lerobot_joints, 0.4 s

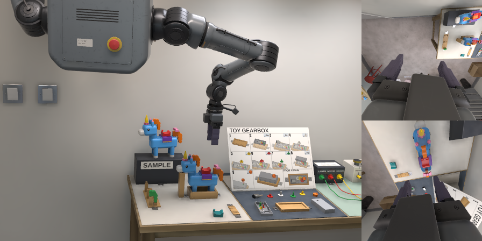R joints 31 74 -59 108 -68 -21 13, 334 -417 266, 0 0 -100, 98 22 0, 60. L joints 148 23 -125 136 -47 32 -162, 320 108 591, 0 0 -100, 0 -100 0, 94. Torso joints 711. Base. Camera -1589 -297 838, 97 1 -25, 3 -100 6
{"right_j1.pos": 31.0, "right_j2.pos": 74.4, "right_j3.pos": -59.3, "right_j4.pos": 108.4, "right_j5.pos": -68.0, "right_j6.pos": -20.8, "right_j7.pos": 13.2, "right_grip.pos": 63, "left_j1.pos": 148.2, "left_j2.pos": 23.5, "left_j3.pos": -125.0, "left_j4.pos": 135.9, "left_j5.pos": -47.3, "left_j6.pos": 31.7, "left_j7.pos": -162.0, "left_grip.pos": 100, "t1.pos": 710.5, "forward.pos": 0.0, "left.pos": 0.0, "turn_left.pos": 0.0}

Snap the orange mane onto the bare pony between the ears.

{"right_j1.pos": 31.0, "right_j2.pos": 74.5, "right_j3.pos": -59.2, "right_j4.pos": 108.3, "right_j5.pos": -68.0, "right_j6.pos": -20.7, "right_j7.pos": 13.0, "right_grip.pos": 63, "left_j1.pos": 148.2, "left_j2.pos": 23.4, "left_j3.pos": -125.0, "left_j4.pos": 135.9, "left_j5.pos": -47.3, "left_j6.pos": 31.7, "left_j7.pos": -162.0, "left_grip.pos": 100, "t1.pos": 710.5, "forward.pos": -0.1, "left.pos": 0.0, "turn_left.pos": 0.0}
